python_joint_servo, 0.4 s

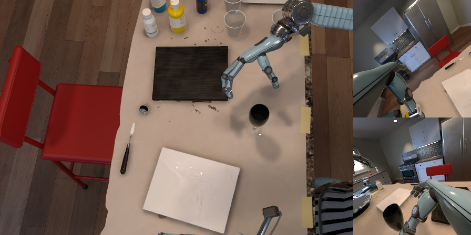R joints 0 69 19 102 120 -63 12, 451 -297 163, -24 77 -59, 96 26 -5, 108, tips 16 23 126, 25 155 127, 6 155 127, -11 156 122, -28 156 103. L joints 82 61 -35 108 60 -97 54, 579 149 310, 0 0 -100, -100 0 0, 108, tips 16 -23 126, 25 -155 127, 6 -155 127, -11 -156 122, -28 -156 103. Torso joints 404. Camera 533 148 1148, 12 -33 -94, -99 -10 -9
right.servo_j([0.003, 1.203, 0.329, 1.784, 2.088, -1.095, 0.202])
right.gripper.move(0.108)
right.move_thumb(0.016, 0.023, 0.126)
right.move_index(0.025, 0.155, 0.127)
right.move_middle(0.006, 0.155, 0.127)
right.move_ring(-0.011, 0.156, 0.122)
right.move_little(-0.028, 0.156, 0.103)
left.servo_j([1.430, 1.061, -0.617, 1.886, 1.054, -1.686, 0.946])
left.gripper.move(0.108)
left.move_thumb(0.016, -0.023, 0.126)
left.move_index(0.025, -0.155, 0.127)
left.move_middle(0.006, -0.155, 0.127)
left.move_ring(-0.011, -0.156, 0.122)
left.move_little(-0.028, -0.156, 0.103)
torso.move(0.404)

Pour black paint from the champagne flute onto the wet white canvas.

right.servo_j([-0.125, 0.982, 0.307, 1.753, 2.283, -1.002, 0.108])
right.move_middle(0.007, 0.155, 0.127)
left.servo_j([1.428, 1.061, -0.618, 1.888, 1.051, -1.684, 0.947])
torso.move(0.405)
